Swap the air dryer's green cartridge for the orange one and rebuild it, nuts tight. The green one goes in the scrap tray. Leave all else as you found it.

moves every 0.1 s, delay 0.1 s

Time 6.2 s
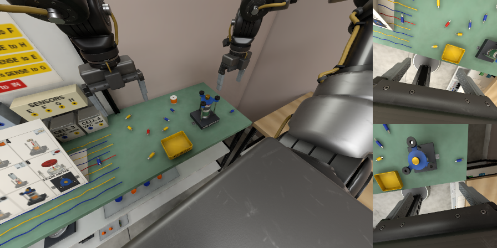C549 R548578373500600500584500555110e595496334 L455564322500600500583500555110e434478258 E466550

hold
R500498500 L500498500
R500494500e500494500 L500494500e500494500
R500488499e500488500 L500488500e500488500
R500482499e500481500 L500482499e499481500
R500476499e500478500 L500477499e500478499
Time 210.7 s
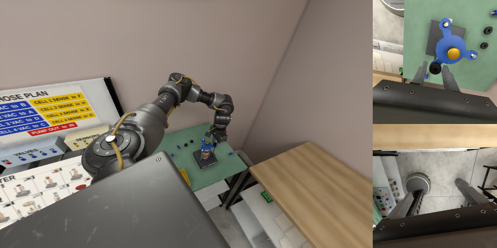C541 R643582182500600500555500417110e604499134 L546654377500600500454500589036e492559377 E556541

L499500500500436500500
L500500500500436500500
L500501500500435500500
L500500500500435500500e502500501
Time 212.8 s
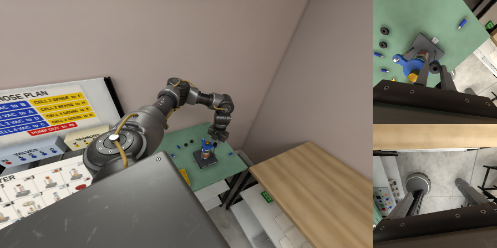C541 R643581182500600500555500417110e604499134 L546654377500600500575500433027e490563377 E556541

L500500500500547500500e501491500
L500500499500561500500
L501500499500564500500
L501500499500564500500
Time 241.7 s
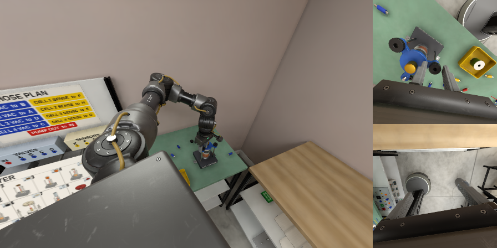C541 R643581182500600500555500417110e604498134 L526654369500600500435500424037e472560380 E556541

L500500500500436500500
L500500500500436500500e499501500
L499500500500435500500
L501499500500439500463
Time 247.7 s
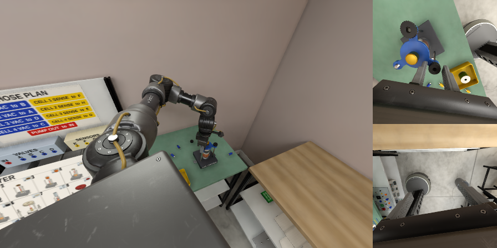C541 R643581182500600500555500417110e604499134 L526654369500600500474500403036e472561380 E556541

L499500500500436500500
L500500500500439500464
L499500500500459500500
L500500500500482500500
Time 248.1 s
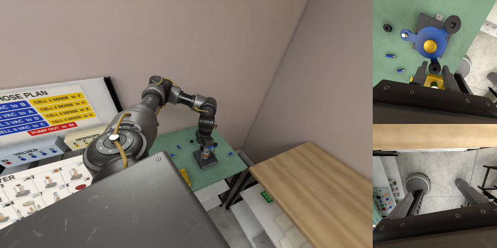C541 R643581182500600500555500417110e604499134 L525654369500600500556500417036e471563380 E556541

hold
hold
hold
L500500500500504500500
L500500500500524500500
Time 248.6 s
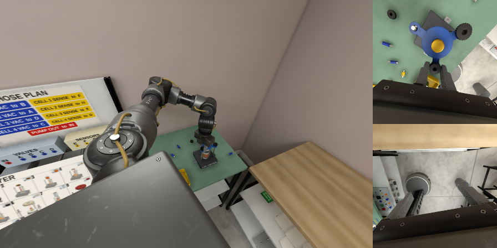C541 R643581182500600500555500417110e604499134 L525654369500600500568500427026e471563380 E556541

L500500500500547500500e503496500
L500500500500560500500
L500500500500563500500
L500500500500565500500e503496500
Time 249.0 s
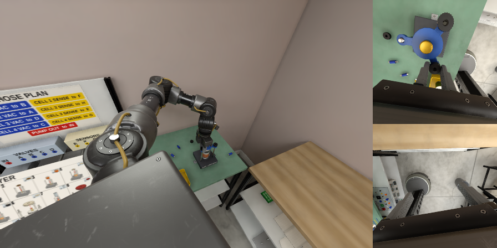C541 R643582182500600500555500417110e604499134 L525655369500600500524500403026e471562380 E556541

L500500500500565500500
L500500500500565500500
L500500500500565500500e502495501
L500500500500565500500
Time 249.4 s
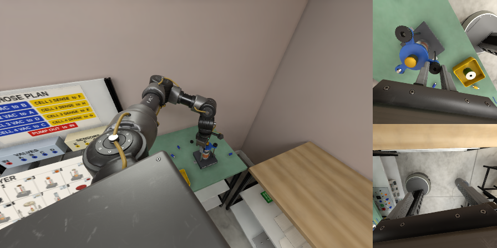C541 R643582182500600500555500417110e604499134 L525655369500600500441500419026e472562380 E556541

L500500500500564500500
L500500500500565500500
L500500500500565500500e504493500
L500500500500565500500
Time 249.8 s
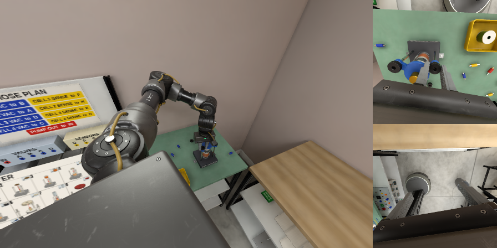C541 R643580182500600500555500417110e603498135 L525653369500600500400500493026e472558380 E556541

L500500500500565500500
L500500500500564500500
L500500500500565500500
L500500500500565500500e504493500
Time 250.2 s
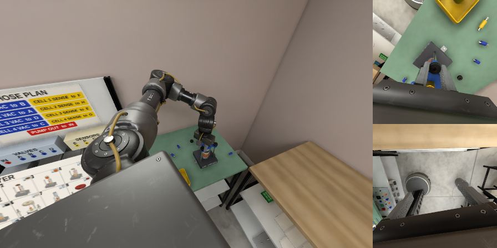C541 R643581182500600500555500417110e603498135 L525653369500600500430500571026e473556380 E556541

L500500500500565500500
L500500500500565500500
L500500500500564500500
L500500500500565500500e503493500
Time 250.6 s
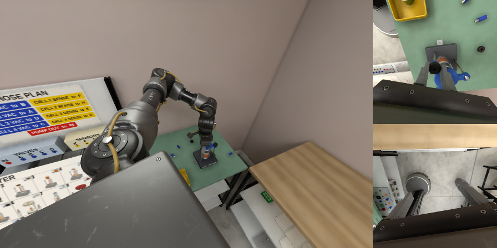C541 R643581182500600500555500417110e604499134 L526654369500600500499500600026e474555380 E556541

L500500500500564500500
L500500500500565500500
L500500500500561500500
L500500500500541500500
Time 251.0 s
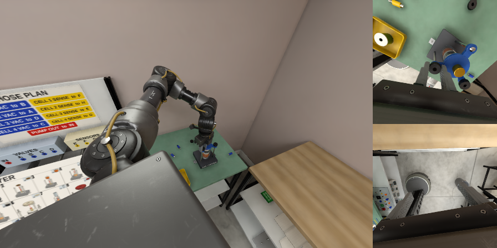C541 R643581182500600500555500417110e604499134 L525654369500600500582500557026e475553380 E556541

L500500500500518500500
hold
hold
L500500500500502500516
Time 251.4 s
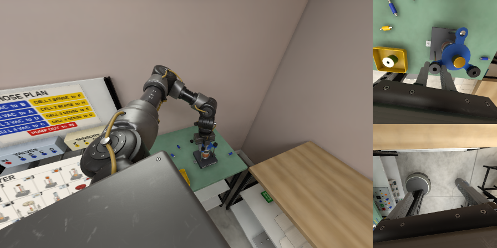C541 R643581182500600500555500417110e604499134 L525654369500600500597500525026e475552380 E556541

hold
hold
L500500500500501500500
hold
hold
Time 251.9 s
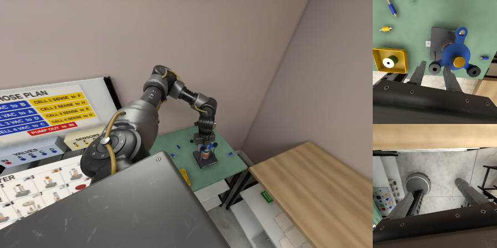C541 R643581182500600500555500417110e604499134 L525654369500600500597500524042e475552380 E556541

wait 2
L500488500500499500500
L499476503500495500500
L497468513500480500500
L492470525500464500500e481485500
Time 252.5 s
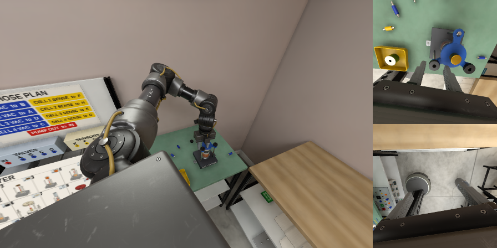C541 R643581182500600500555500417110e603499134 L525648369500600500596500528042e474550380 E556541

L489481538500451500500e480491500
L486494547500444500500e483500500
L485507551500441500500e489508500
L486515550500441500500
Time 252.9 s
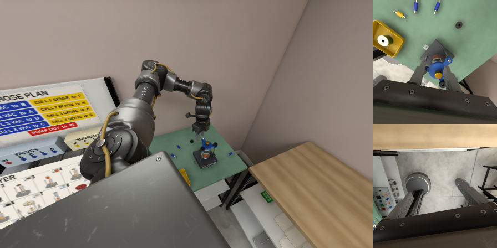C541 R643582182500600500555500417110e604499135 L521642385500600500558500582042e467547380 E556541

L486523547500441501500
L487528544500441500500
L488533540501441500500
L489537537501441500500
